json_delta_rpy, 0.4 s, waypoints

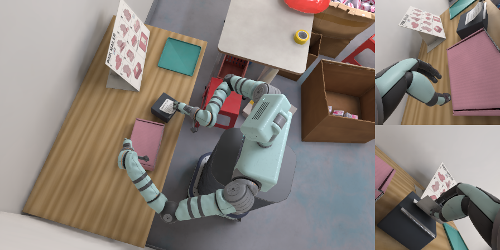R 451 -140 922, 52 -15 -84, 81 -23 54, 0, tips 13 38 103, 17 46 105, 4 47 104. L 581 156 963, 0 0 -100, -57 82 0, 36, tips 13 -16 104, 18 -64 105, 3 -64 105. Base. Camera 303 481 2380, 4 -36 -93, -94 -32 8

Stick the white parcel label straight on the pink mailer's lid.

{"right": {"position": {"x": 16.8, "y": 23.7, "z": 66.7}, "rotation": {"roll": -0.1, "pitch": 0.0, "yaw": 0.2}, "thumb": {"thumb_x": 1.4, "thumb_y": 9.8, "thumb_z": -4.3}, "index": {"index_x": -0.4, "index_y": -7.2, "index_z": -3.5}, "middle": {"middle_x": 0.1, "middle_y": -3.2, "middle_z": -1.4}}, "left": {"position": {"x": 0.6, "y": 0.3, "z": 0.5}, "thumb": {"thumb_x": -0.3, "thumb_y": 0.5, "thumb_z": 0.1}, "index": {"index_x": 0.0, "index_y": 0.3, "index_z": 0.1}, "middle": {"middle_x": 0.0, "middle_y": -0.8, "middle_z": 0.0}}, "base": {"forward": 0.1, "left": 0.2, "turn_left": 0.0}}
